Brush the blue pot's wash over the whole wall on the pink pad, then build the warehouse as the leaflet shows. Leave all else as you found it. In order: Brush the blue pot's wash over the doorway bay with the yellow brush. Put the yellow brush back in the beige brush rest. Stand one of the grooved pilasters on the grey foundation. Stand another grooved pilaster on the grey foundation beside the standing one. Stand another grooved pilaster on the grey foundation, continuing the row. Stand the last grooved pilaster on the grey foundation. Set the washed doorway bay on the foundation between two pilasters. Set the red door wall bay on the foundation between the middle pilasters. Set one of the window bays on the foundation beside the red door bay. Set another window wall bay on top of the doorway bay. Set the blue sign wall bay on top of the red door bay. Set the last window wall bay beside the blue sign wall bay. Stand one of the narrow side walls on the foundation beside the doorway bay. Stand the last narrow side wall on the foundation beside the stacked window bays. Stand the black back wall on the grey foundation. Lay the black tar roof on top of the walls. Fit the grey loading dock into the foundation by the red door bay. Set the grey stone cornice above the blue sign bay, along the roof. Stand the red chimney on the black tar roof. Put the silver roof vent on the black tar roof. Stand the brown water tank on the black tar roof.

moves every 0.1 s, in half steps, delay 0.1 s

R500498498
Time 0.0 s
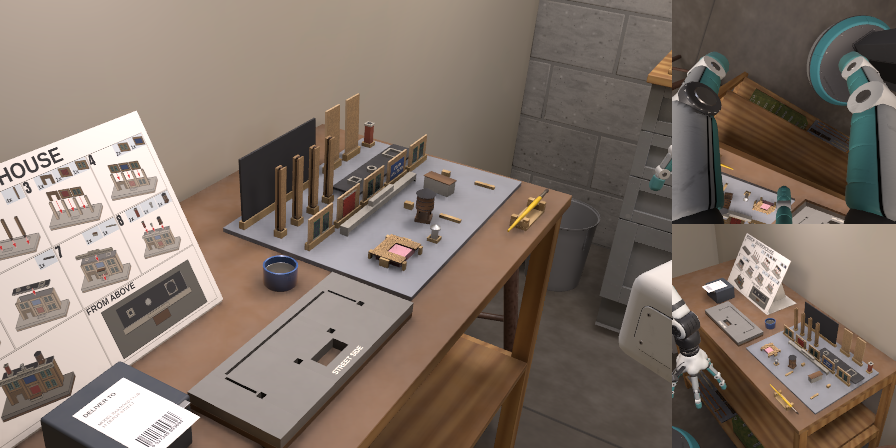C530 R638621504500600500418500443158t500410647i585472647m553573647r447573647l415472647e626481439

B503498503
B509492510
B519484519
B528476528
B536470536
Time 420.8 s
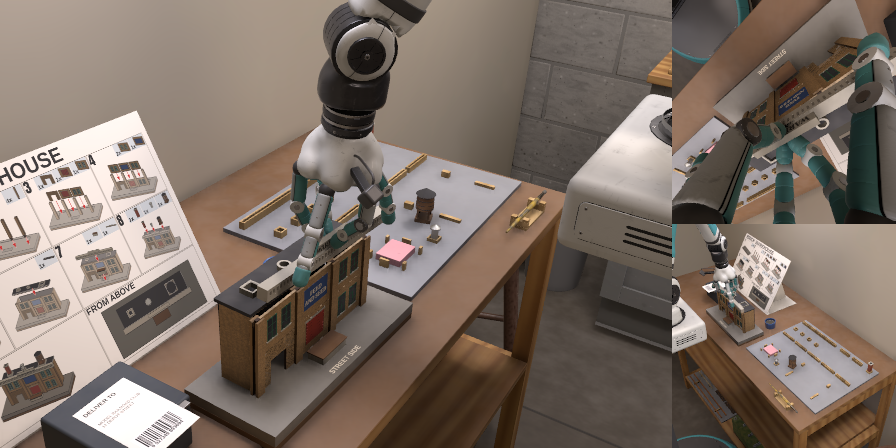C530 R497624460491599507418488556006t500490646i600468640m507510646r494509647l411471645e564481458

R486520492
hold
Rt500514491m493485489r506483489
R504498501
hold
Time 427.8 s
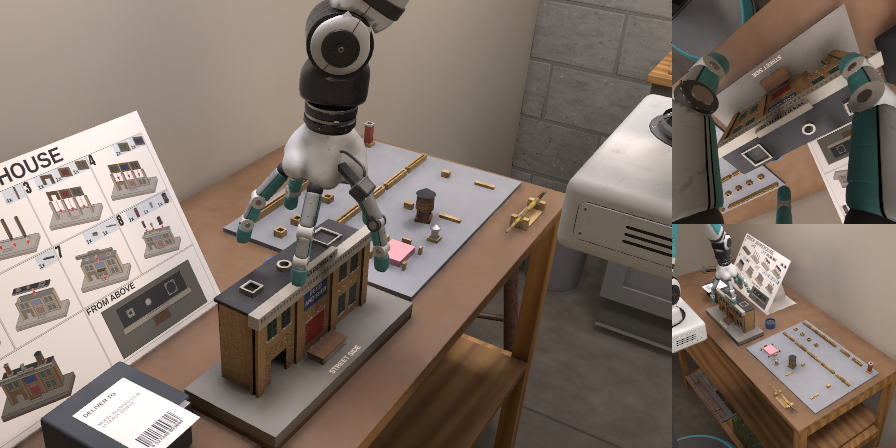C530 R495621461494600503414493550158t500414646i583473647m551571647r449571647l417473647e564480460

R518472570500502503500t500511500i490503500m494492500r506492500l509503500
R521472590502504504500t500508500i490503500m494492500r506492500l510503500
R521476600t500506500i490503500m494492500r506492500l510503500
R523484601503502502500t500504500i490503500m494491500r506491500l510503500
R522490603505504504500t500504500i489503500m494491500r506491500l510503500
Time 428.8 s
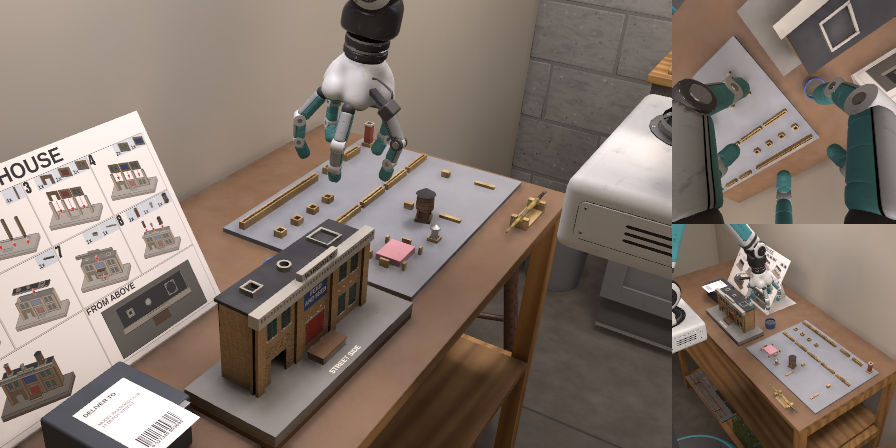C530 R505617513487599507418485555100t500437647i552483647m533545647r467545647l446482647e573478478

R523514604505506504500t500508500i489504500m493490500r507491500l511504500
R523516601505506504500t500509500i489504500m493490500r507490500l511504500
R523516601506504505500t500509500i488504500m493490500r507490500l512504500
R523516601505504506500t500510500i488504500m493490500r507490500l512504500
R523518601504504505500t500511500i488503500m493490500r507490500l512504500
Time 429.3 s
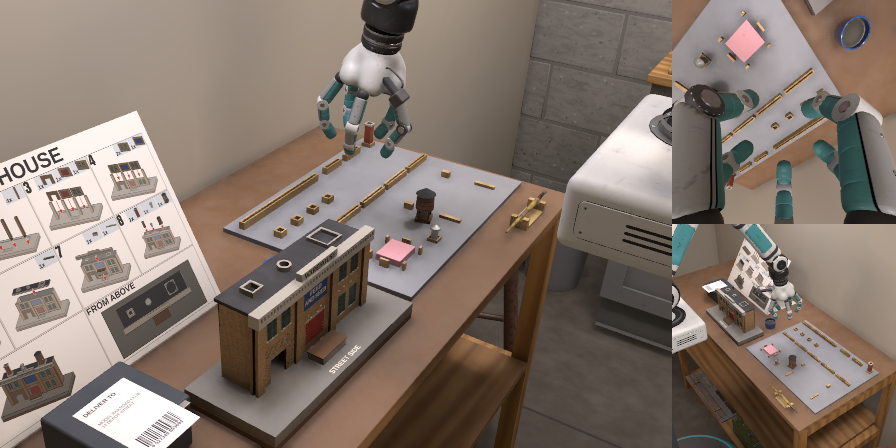C530 R510621542483598511421480558068t500450647i536489647m522531647r477531647l462488647e572483491

R523520601505504504500t500511500i488503500m493490500r507490500l512504500
R523520601506504505500t500512499i492502499m493490499r507490499l511503499
R521520600505506506500t500511499i494502499m496495499r504495499l507502499
R521522600504504505500t500511500i496502500m497496500r503496500l506502500
R520524601505504504500t500511500m499498500r502498500l504501500
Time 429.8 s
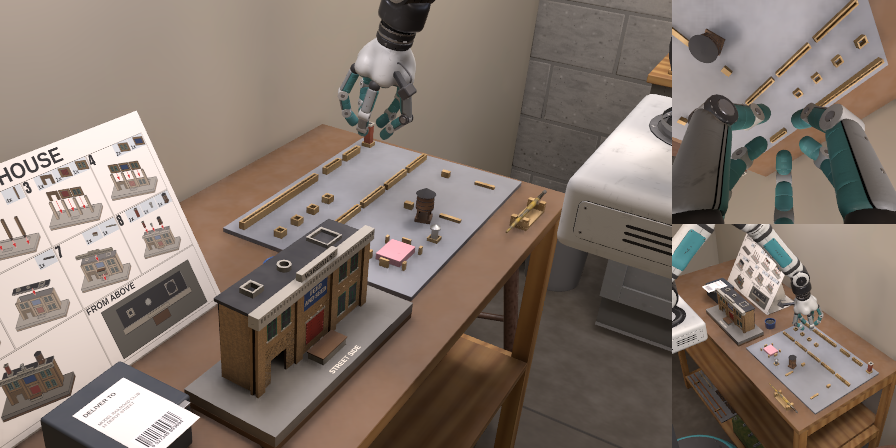C530 R516627570480597515424475560039t500468646i524492646m514520647r485521647l476492647e571492506

R518526600505504504500t500501500i497501499m498497499r502497499l504501499
R518526597505504504500t500506497i489504495m493491495r507490495l511504495
R515528598505504504500t500502500i499500500m499500500r500499500l500500499
R513530597504504505500t500503501m501502501l498499501
R512532595504504505500t500501501r497504502
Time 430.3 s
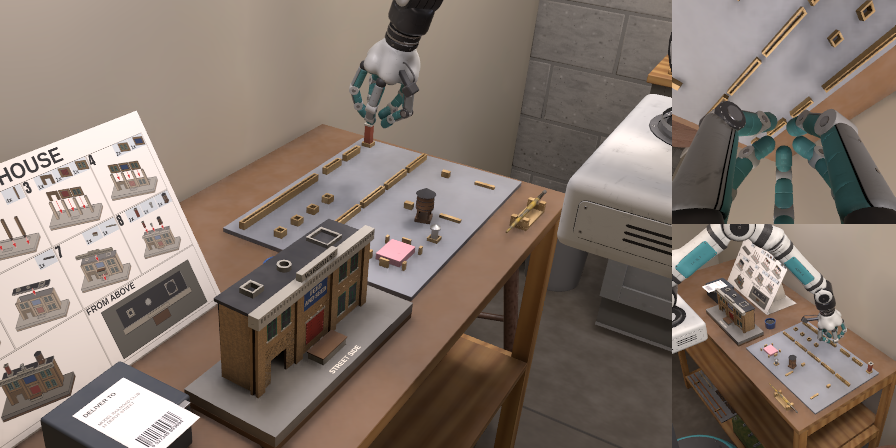C530 R520636597477596519427470562027t500475646i519494646m511516646r488516646l481494645e572506521

R511534597505504504500t500502499i498501499m499498499r502498499l502501499
R507538595505504504500t500502500i501500500m501501500r499501500l499500500
R504542592505502504500
R499546589503502502500m502502501
R497544582503502502500
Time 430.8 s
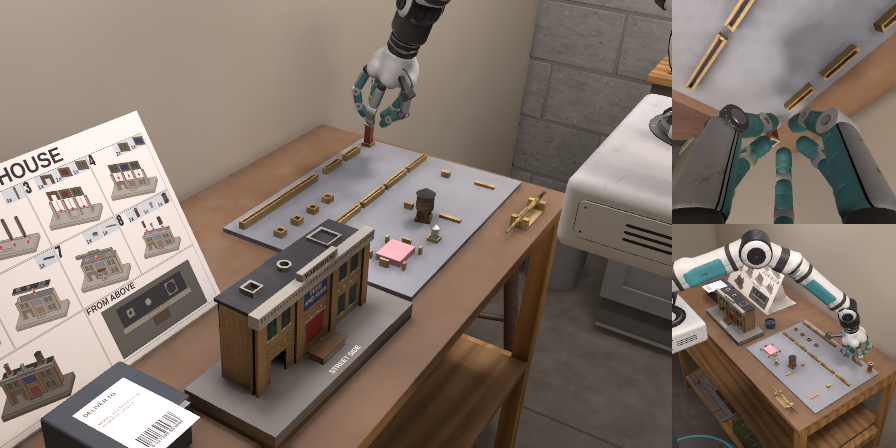C530 R521647624475594522429467563029t500477646i521493646m513518646r487518646l479493646e572528535

R497536565
R497526545
R497512520
hold
hold
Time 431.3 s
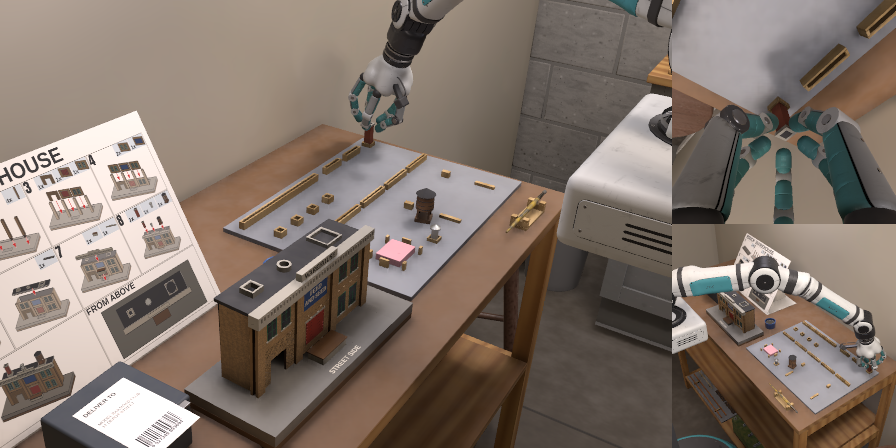C530 R520654635475594523430466563030t500477646i521493646m514519646r486518646l479493646e572544539

hold
hold
hold
hold
R499496494
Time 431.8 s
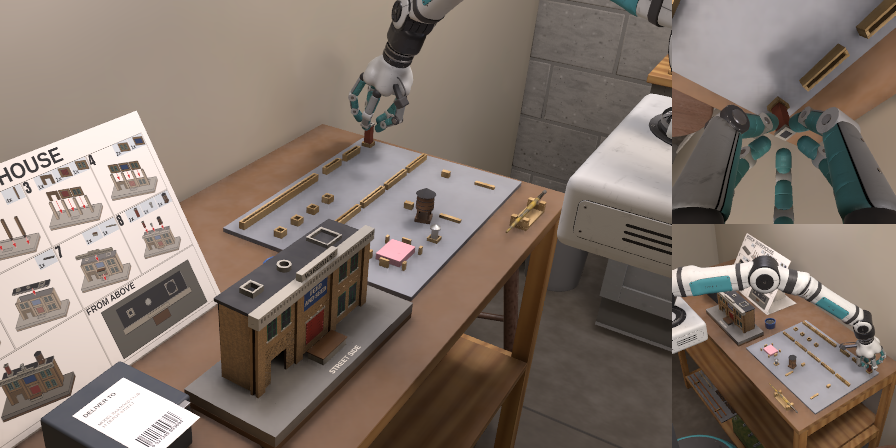C530 R520654635475594523430466563030t500477646i521493646m514519646r486518646l479493646e572544539

hold
hold
hold
R501510498t500503500i497501500m498498500r502498500l502501500
R500524497t500505500i496501500m497496500r503497500l504501500
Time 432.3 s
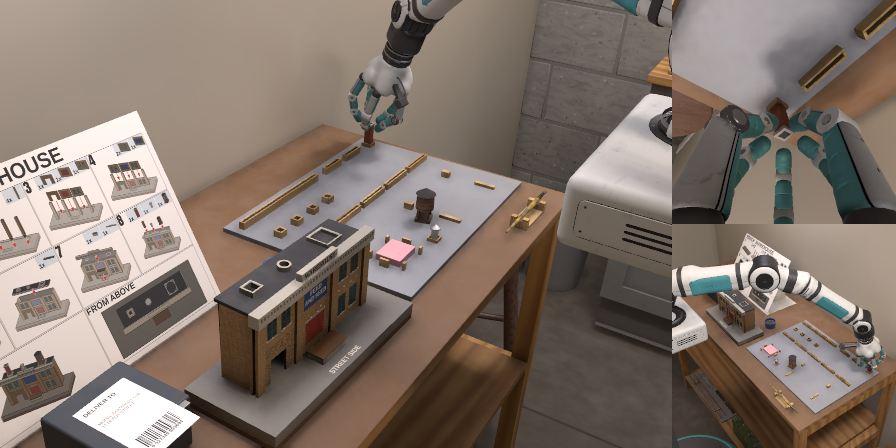C530 R520654634475594523430466563029t500478646i521493646m513518646r486518646l479493646e572544539

R498530496
R497524498t500505500i496501500m497496500r503496500l504501500
R500514497t500505500i496501500m497496500r503496500l504501500
Rt500505500i496501500m497496500r503496500l504501500
Rt500505500i496501500m497496500r503496500l504501500
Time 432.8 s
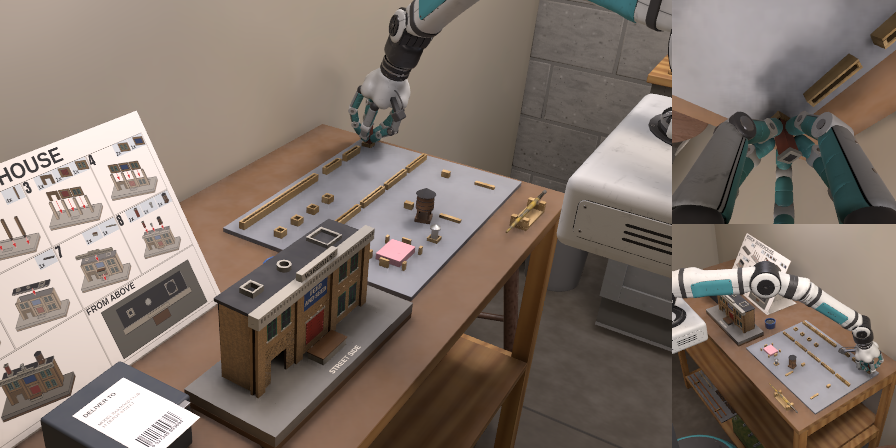C530 R519660634475594523430466563016t500485647i515495647m509513647r490513647l484495646e572549540

Rt500499500i495502500m500499500r500500499l504502500
Rt500499499i499500500r500500499l504502500
R501496498t500505497i495502497m496494497r504495497l504501498
R501488498t500513494i488504492m491487492r509487493l511503493
R501478498t500515493i482506489m488484489r512484490l516505489
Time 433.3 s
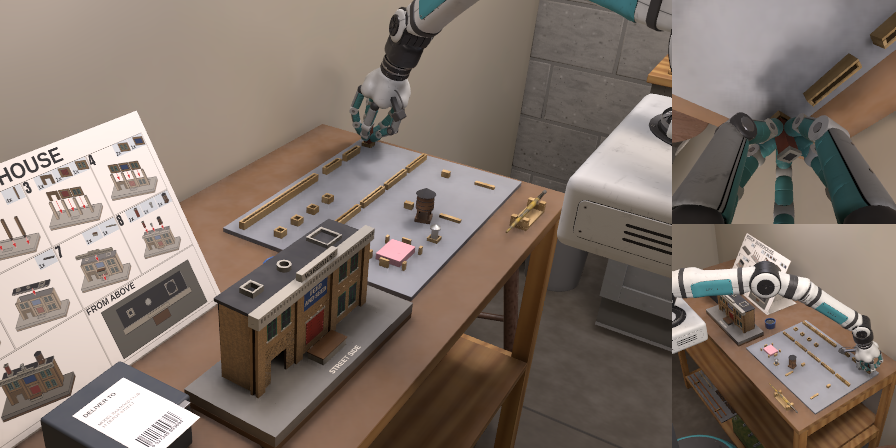C530 R520659634475594523430466563012t500486647i514496647m508511647r491512646l487496646e572548540

R501472498
R500474497t500514492i481506488m491485489r511486489l515503490
R501486496t500514492i480506487m491484489r512486489
Rl515502491
Rt500515491i479506486m491483488r512486488
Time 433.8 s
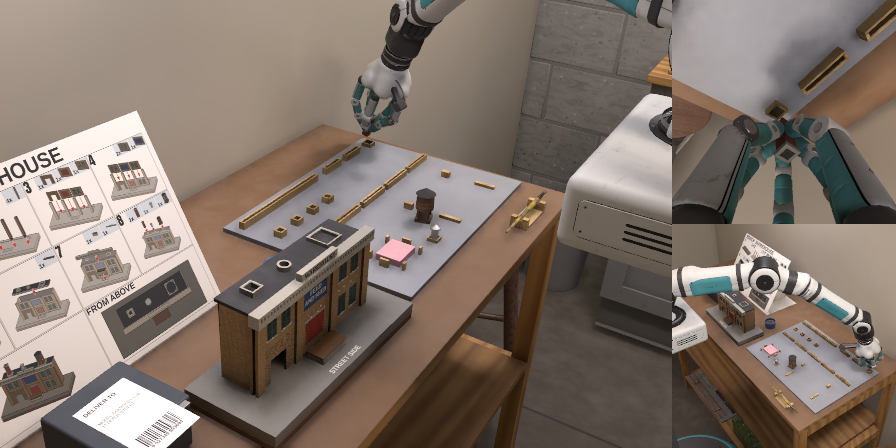C530 R520655634475594523430466563009t500487647i514496647m506511646r492510646l489498645e572544539

hold
R501496496t500516490i478506485m491482487r513485487l516502490
R497488478m490482487
R490478453t500517490i477507484m490481486l517502489
R483466428r514484487
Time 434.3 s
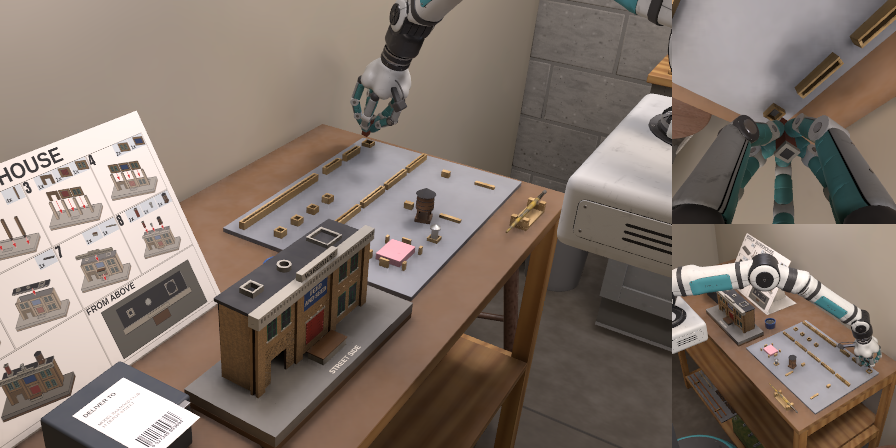C530 R518653630474594523430466563009t500487646i514496647m506510646r492510646l489497645e571538538

R481460411500500497500i476507483r514484486
R478460402498500496500t500518489m490480485l518502489
R477462399496502495500r515483486
R477464399496502495500
R477466399496500495500
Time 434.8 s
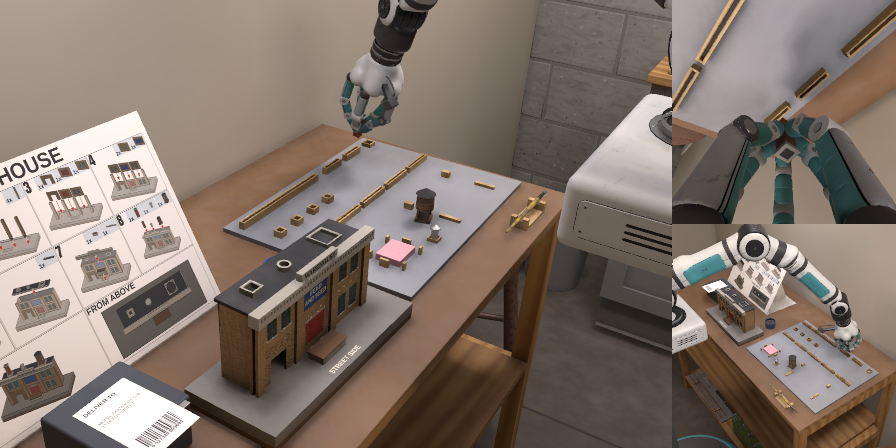C530 R512643604478595522430469564009t500487647i514495647m507510646r492509646l489497645e567515525

R477468399496500495500
R477468399496502495500
R477470399495502494500
R477472399496502492500t500519488m490479485r515484485l517501489
R477474399496502492500
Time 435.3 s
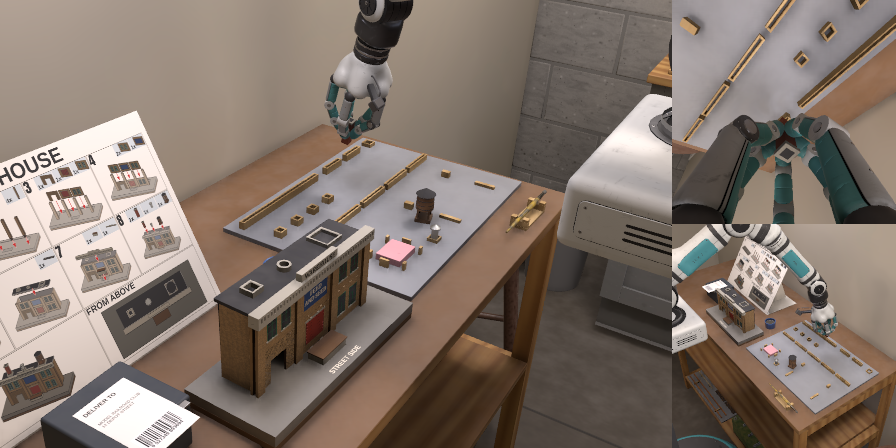C530 R506635576484597520429474565009t500487647i514495647m507510646r492509646l489497645e563501511

R476474398495502494500
R476474398495502494500
R477474399496502492500m491479485l517500490
R477474399496502492500
R477476399495502494500
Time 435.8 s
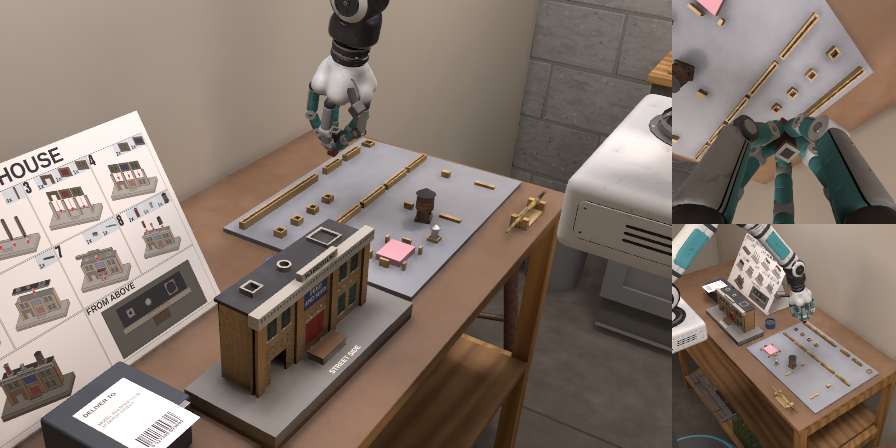C530 R499629548491598517429482568008t500487647i514495647m507510646r493509645l489497645e560492496

R477476399495502494500
R477476399495502494500i475507483r515485486l516500491
R477476399495502494500
R477478399496502492500
R477478399496502492500
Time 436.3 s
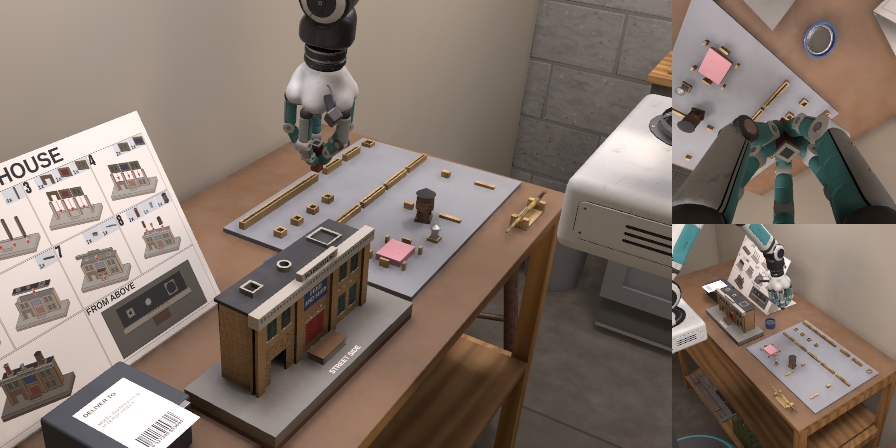C530 R493623523497599514429488570008t500487647i514495647m507510646r493509645l489497645e559488485

R477480399495502494500t500520487l516499491
R479480400495502494500
R479480400495502494500
R477482399496502492500i475507482l515498492
R477486399496502492500
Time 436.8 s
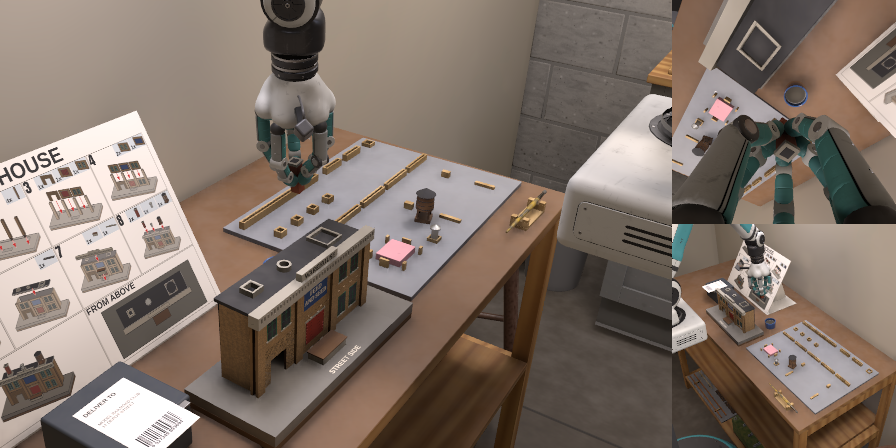C530 R485618492505599510430496571008t500487647i514495647m507510646r493509645l489497645e556486470

R477490399493502492500
R477494399495502494500
R478500397495502494500
R478508397495502494500r514486487l515497492
R478516402496500495500
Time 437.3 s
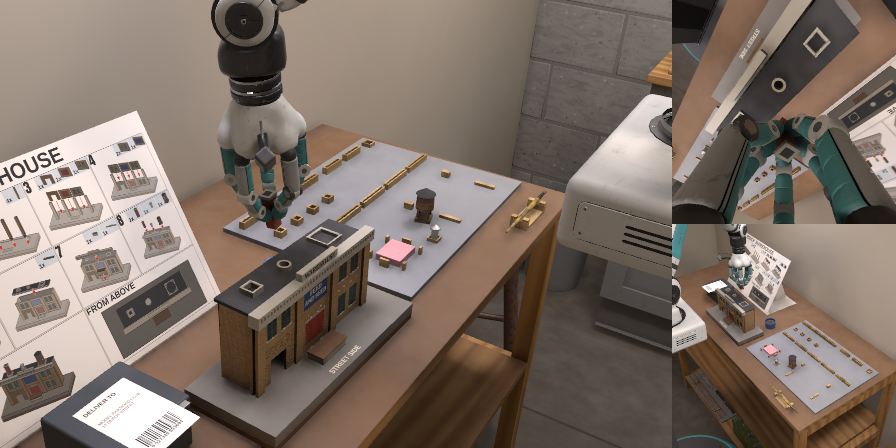C530 R478617464512599506432503573008t500487647i514495647m507510646r493509645l489497645e550490460

R480522409498500496500
R486524428
R493520452
R498510476t501521486m491479485l514497493
hold
